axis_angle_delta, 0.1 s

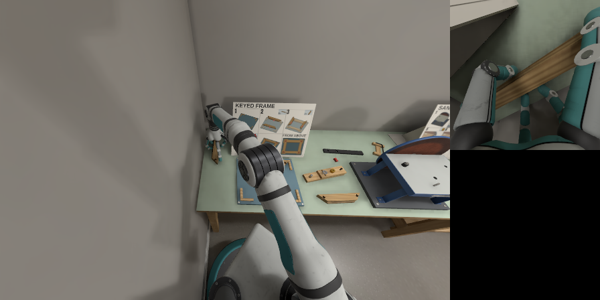R 416 634 20, 0 0 -100, -57 82 0, 52, tips 0 -34 147, 113 -36 129, 20 27 146, -20 28 147, -111 -36 131. Base. Camera 0 237 734, 47 37 -80, 62 -78 0

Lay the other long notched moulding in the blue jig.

position: 0.1 0.0 0.3; gripper: 5.2; thumb: 0.0 0.0 0.0; index: 0.0 0.0 0.0; middle: 0.0 0.0 0.0; ring: 0.0 -0.1 0.0; little: -0.2 -0.1 -0.2
base: 0.0 0.0 0.0
